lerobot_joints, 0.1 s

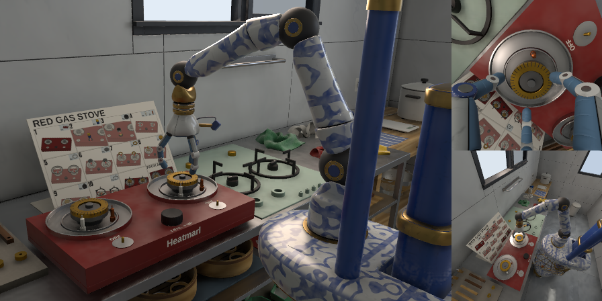R joints -8 19 14 102 -5 59 -86, 475 144 145, 0 0 -100, -33 94 0, 85, tips 0 -49 147, 44 25 147, -44 26 147. Torso joints 464. Base. Camera -426 914 576, 66 -69 -31, -71 -70 4
{"j1.pos": -7.9, "j2.pos": 19.1, "j3.pos": 13.6, "j4.pos": 102.3, "j5.pos": -5.2, "j6.pos": 58.9, "j7.pos": -85.9, "grip.pos": 60, "thumb_x.pos": 0.0, "thumb_y.pos": -49.1, "thumb_z.pos": 146.6, "index_x.pos": 44.2, "index_y.pos": 25.4, "index_z.pos": 146.6, "middle_x.pos": -44.3, "middle_y.pos": 25.6, "middle_z.pos": 146.6, "t1.pos": 463.9, "forward.pos": 0.0, "left.pos": 0.0, "turn_left.pos": 0.0}

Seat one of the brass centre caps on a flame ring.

{"j1.pos": -5.1, "j2.pos": 20.8, "j3.pos": 12.4, "j4.pos": 99.2, "j5.pos": -5.3, "j6.pos": 60.0, "j7.pos": -88.8, "grip.pos": 47, "thumb_x.pos": 0.0, "thumb_y.pos": -39.9, "thumb_z.pos": 146.6, "index_x.pos": 33.8, "index_y.pos": 19.4, "index_z.pos": 146.6, "middle_x.pos": -34.5, "middle_y.pos": 19.7, "middle_z.pos": 146.6, "t1.pos": 463.8, "forward.pos": -0.1, "left.pos": 0.0, "turn_left.pos": 0.0}
